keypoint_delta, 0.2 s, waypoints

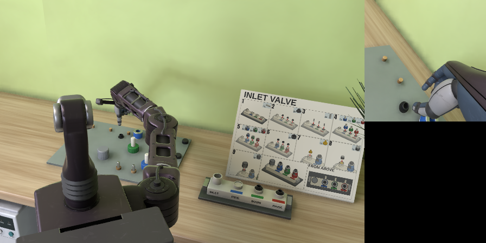R -195 788 1329, -5 100 6, -6 -6 100, 15, tips 13 20 105, 12 59 106, 5 36 62, -9 34 55, -18 32 50. Base. Camera 877, 2 51 86, 100 -5 0

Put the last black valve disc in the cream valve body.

R501504501500501497499500506t500500500i500500500m500500500r500500500l500500499 B500500500
